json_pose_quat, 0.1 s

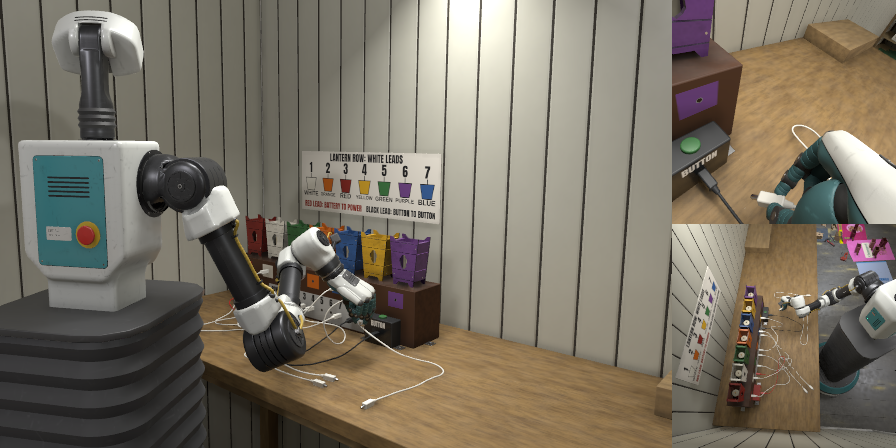R 370 -437 97, 28 -1 -96, -14 -99 -4, 0, tips 16 37 123, 16 58 124, 7 45 63, -10 43 56, -22 42 51. Base. Camera -998 -679 530, 97 21 -14, 22 -98 0
{"arm": {"position": [0.370, -0.437, 0.097], "rotation": [0.008, -0.987, 0.074, -0.143], "gripper": 0.000, "thumb": [0.016, 0.037, 0.123], "index": [0.016, 0.058, 0.124], "middle": [0.007, 0.045, 0.063], "ring": [-0.010, 0.043, 0.056], "little": [-0.022, 0.042, 0.051]}, "base": [0.000, 0.000, 0.000]}

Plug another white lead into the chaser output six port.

{"arm": {"position": [0.374, -0.432, 0.104], "rotation": [-0.037, -0.962, 0.164, -0.214], "thumb": [0.018, 0.056, 0.115], "index": [0.019, 0.038, 0.115]}}
